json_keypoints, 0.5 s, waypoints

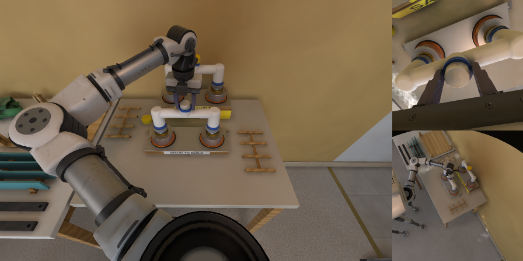R 718 103 1018, 0 0 -100, -2 -100 0, 49. Base. Camera 248 9 1421, 66 8 -75, 11 -99 0
{"arm": {"points": [717.6, 102.2, 1138.3, 718.6, 137.1, 1018.4, 717.4, 68.4, 1018.1]}, "base": [0.0, 0.0, 0.000]}

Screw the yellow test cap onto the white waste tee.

{"arm": {"points": [717.5, 102.6, 1143.1, 718.0, 143.0, 1023.3, 717.6, 63.4, 1023.0]}, "base": [0.2, 0.1, 0.000]}
